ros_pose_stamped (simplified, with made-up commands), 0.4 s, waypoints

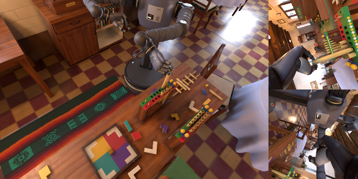R 420 -122 1121, 31 84 -44, -93 35 2, 14, tips 15 27 124, 15 67 125, 6 43 74, -10 40 66, -21 39 60. L 704 231 1166, -22 88 -42, -97 -25 -3, 4, tips 15 -34 124, 16 -61 125, 7 -45 63, -10 -42 56, -22 -42 51. Base. Camera 1237 173 1730, -52 -12 -84, -33 94 8
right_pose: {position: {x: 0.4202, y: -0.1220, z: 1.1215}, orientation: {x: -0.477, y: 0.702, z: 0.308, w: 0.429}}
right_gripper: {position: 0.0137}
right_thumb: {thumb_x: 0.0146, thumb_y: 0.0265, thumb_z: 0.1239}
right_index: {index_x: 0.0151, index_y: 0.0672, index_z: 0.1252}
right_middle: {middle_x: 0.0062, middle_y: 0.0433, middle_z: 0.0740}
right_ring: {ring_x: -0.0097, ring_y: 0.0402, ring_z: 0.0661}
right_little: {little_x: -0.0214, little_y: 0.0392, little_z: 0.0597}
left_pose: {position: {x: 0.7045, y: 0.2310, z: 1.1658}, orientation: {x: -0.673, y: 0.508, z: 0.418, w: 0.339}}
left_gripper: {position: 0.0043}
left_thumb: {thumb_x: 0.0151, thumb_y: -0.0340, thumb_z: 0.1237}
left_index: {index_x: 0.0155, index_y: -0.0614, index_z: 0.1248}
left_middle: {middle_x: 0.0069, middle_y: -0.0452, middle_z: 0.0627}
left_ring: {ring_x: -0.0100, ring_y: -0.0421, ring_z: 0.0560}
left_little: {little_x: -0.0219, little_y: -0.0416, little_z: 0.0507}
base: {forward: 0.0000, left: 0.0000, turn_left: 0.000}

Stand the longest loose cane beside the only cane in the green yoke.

right_pose: {position: {x: 0.4202, y: -0.1219, z: 1.1215}, orientation: {x: -0.477, y: 0.702, z: 0.308, w: 0.429}}
right_gripper: {position: 0.0139}
right_thumb: {thumb_x: 0.0147, thumb_y: 0.0263, thumb_z: 0.1239}
right_index: {index_x: 0.0150, index_y: 0.0668, index_z: 0.1251}
right_middle: {middle_x: 0.0061, middle_y: 0.0435, middle_z: 0.0742}
right_ring: {ring_x: -0.0099, ring_y: 0.0400, ring_z: 0.0659}
right_little: {little_x: -0.0211, little_y: 0.0385, little_z: 0.0590}
left_pose: {position: {x: 0.7035, y: 0.2303, z: 1.1574}, orientation: {x: -0.673, y: 0.506, z: 0.417, w: 0.342}}
left_gripper: {position: 0.0000}
left_thumb: {thumb_x: 0.0160, thumb_y: -0.0448, thumb_z: 0.1202}
left_index: {index_x: 0.0173, index_y: -0.0500, index_z: 0.1211}
left_middle: {middle_x: 0.0068, middle_y: -0.0453, middle_z: 0.0629}
left_ring: {ring_x: -0.0101, ring_y: -0.0423, ring_z: 0.0559}
left_little: {little_x: -0.0215, little_y: -0.0416, little_z: 0.0506}
